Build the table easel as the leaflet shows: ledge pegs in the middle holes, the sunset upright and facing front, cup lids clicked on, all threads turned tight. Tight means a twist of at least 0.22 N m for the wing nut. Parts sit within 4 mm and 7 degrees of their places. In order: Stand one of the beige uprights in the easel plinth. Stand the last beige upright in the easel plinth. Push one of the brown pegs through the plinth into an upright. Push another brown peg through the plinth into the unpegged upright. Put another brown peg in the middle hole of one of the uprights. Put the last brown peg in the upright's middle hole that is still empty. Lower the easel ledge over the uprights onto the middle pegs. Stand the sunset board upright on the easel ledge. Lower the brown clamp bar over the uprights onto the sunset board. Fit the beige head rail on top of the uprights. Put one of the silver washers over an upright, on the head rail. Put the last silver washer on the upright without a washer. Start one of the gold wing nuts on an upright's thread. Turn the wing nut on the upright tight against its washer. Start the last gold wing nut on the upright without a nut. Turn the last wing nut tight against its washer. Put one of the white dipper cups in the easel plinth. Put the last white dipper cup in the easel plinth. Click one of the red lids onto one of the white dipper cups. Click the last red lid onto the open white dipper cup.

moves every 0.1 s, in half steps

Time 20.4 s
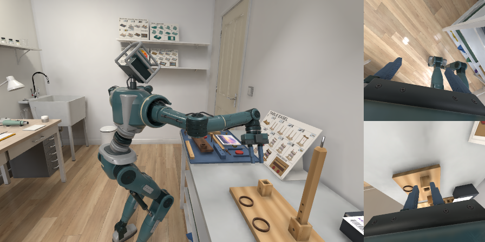C515 R584593426505587452600499510029e514548420 L433592634500600500563500423110e358547639

R484518617536500503500
R485518618538500504500
R485518618538500504500
R485518618538498504500
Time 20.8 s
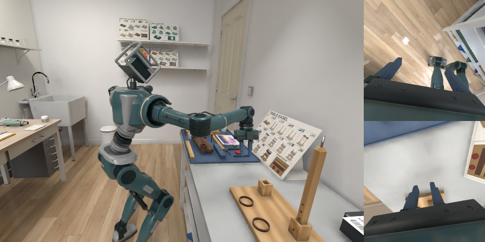C515 R580597454503598480600499509029e518548422 L433592634500600500563500423110e358547639

R484516617538498504500
R484514617538500504500
R484514620538500504500
R484514620539500503500
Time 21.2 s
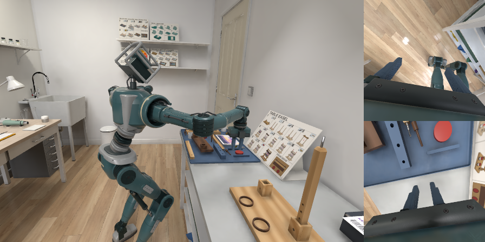C515 R577601479500600507600500510029e521549426 L433592634500600500563500423110e358547639

R485514618537500501500
R484512617536500503500
R485512618538498504500e521502522 Le501500498
R485510618538498504500e523504523
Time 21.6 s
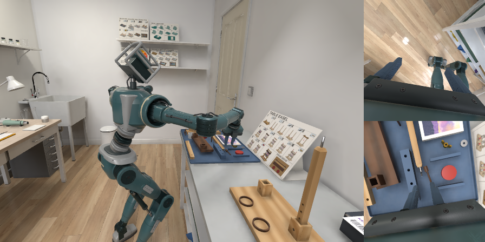C515 R574603502498595530599499510029e526551430 L433592634500600500563500423110e358547639

R485510616538500504500e525506527
R484510617538500504500
R485508616537500501500
R487508604534500502500
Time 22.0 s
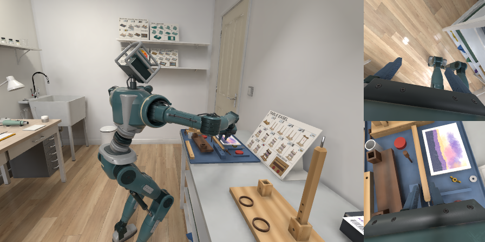C515 R570605527494584554599500511029e531553437 L433592634500600500563500423110e358547639

R489508591529500502500
R494506562520500500500
R496504535513500500500
hold
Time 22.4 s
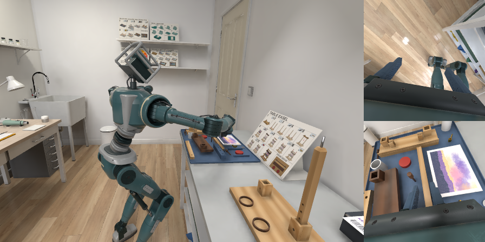C515 R567607544493572569599499511029e534556442 L433592634500600500563500423110e358547639

R500500503
hold
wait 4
R500506500
R500512503
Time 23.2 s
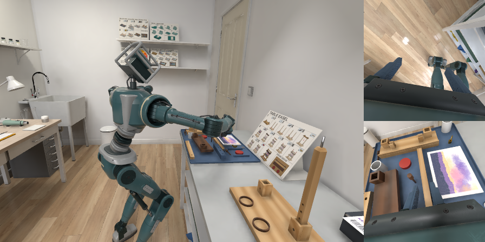C515 R568607545493571570599499511029e534556442 L433592634500600500563500423110e358547639

R499524507
R499536507
R499542504
R500540503
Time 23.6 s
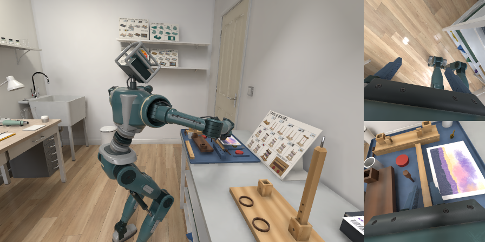C515 R567614546493571570599499511029e535558444 L433592634500600500563500423110e358547639

R499532502
R500522500
R500512500
R500506500
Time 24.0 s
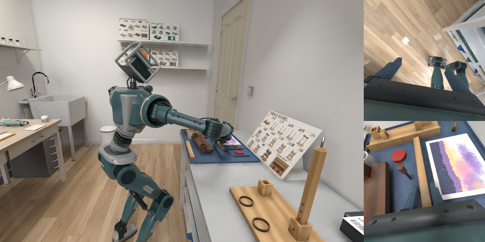C515 R567619546493571570599499511029e535560445 L433592634500600500563500423110e358547639

hold
hold
R500500500499500502471
hold
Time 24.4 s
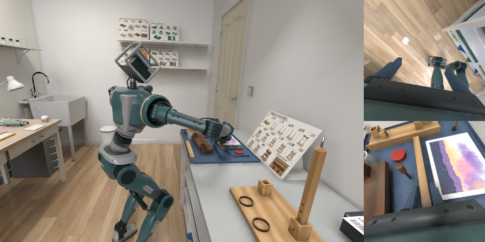C515 R567620546493572569599500511024e535560445 L433592634500600500563500423110e358547639

hold
hold
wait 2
R500494500
R500488500
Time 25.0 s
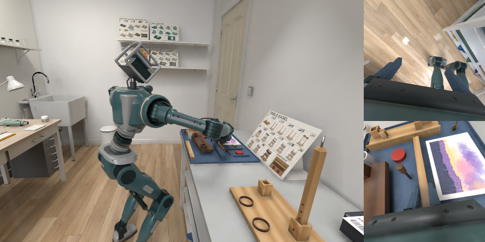C515 R567619546492572569599500511019e535560445 L433592634500600500563500423110e358547639

R500474500
R500462500500500497500
R502446494
R504434485497500500500
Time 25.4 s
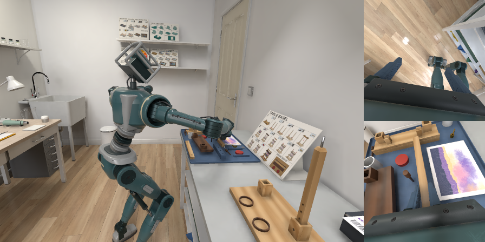C515 R567613546493572569599499511019e535558444 L433592634500600500563500423110e358547639

R505422474494500501500
R509412466493498499500e492468481
R512404459491498498500
R513402457490498500500
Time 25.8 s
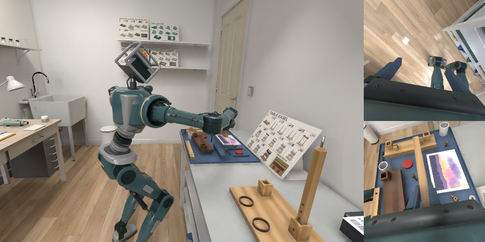C515 R570593539494576565599499511019e533551440 L433592634500600500563500423110e358547639

R513402457490498500500
R513402457490498500500
R513402454490498500500
R513404454490498500500
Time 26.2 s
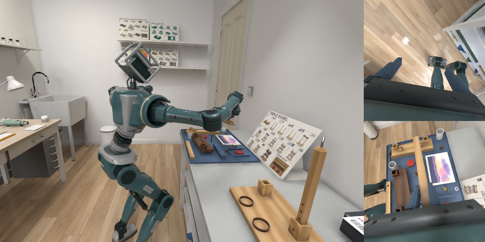C515 R573571529493581559599499513019e532547439 L433592634500600500563500423110e358547639

R513404457491498498500
R512402459491498498500
R513402457490498500500e510462523
R513404457488498499500
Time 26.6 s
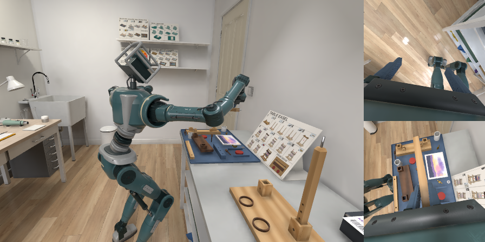C515 R576550519493585553599499514019e534541443 L433592634500600500563500423110e358547639

R513412462491498498500
R510424467493498499500
R507448478494500498500
R504472488496500499500
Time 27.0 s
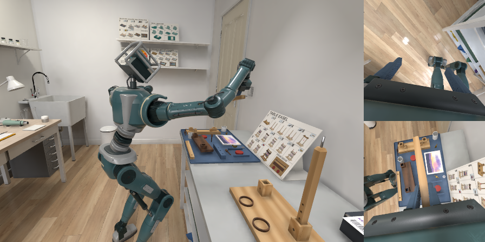C515 R578535512493587548599499515019e536533449 L433592634500600500563500423110e358547639

R504488495
hold
R499500502
hold
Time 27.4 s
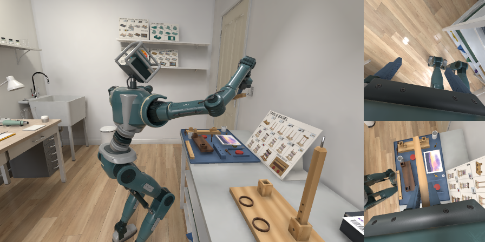C515 R578533511494588547599499515019e536532450 L433592634500600500563500423110e358547639

B500499499
B498497490
B496493473
B493488455
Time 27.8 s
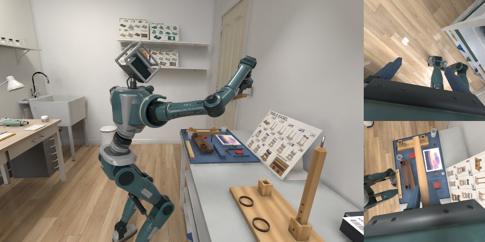C515 R578533505495588547599499511019e534532444 L438592632500600500561499420110e363547639

B491484443
B490483440
B491485444
B493489456
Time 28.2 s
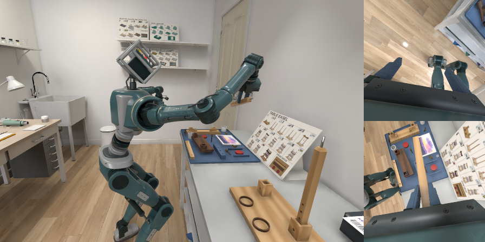C515 R574533469504588547600499494019e521533418 L458592620500600500546500411110e386547640

B496493473
hold
R500500503
hold
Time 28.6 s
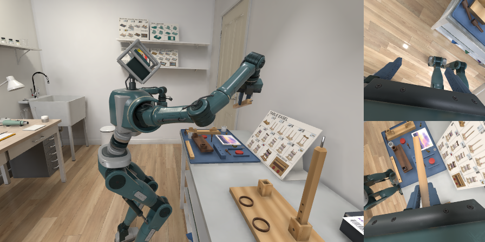C515 R572533460506588547599499489019e516533411 L464592616500600500542500409110e392547639

hold
hold
hold
hold
R499498494497500500500
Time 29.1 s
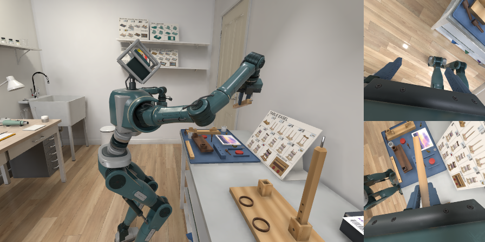C515 R572533460506588547599499489019e516533412 L463592616500600500542500409110e392547639

R499498489492498501500
R499496479484496500500e501478508
R501492470476496501500e489454507
R500488462473496502500e481436505
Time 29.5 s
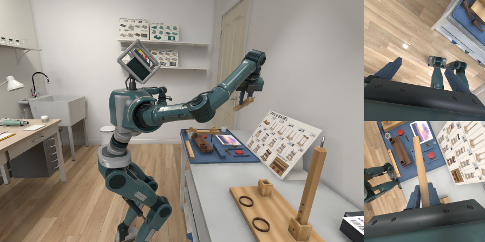C515 R572532456504593536600499492019e516527413 L463592616500600500542500409110e392547639

R498488458470496502500e475432509
R499488453468496502500e472432513
R501488450465496503500e474432520
R502488446463496501500e477438523
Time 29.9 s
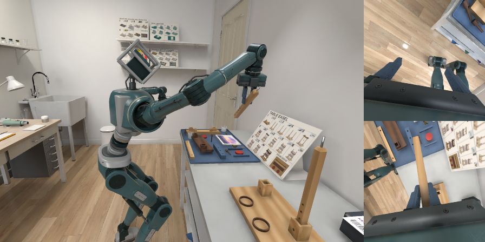C515 R572529446501599514600500495019e510512416 L463592616500600500542500409110e392546639

R503494444462496500500e483454522
R507506442462496500500e489472517
R515524443462494500500e501496506
R519538444462494500500e508514496
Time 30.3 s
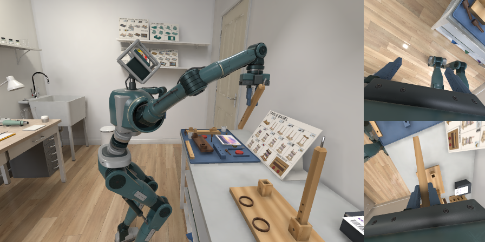C515 R573529435501599489600499498019e508506419 L463592616500600500542500409110e392547639

R522548443462496500500
R523550442462496500500
R525548443463494499500e511526489
R523548445463494499500e514534486
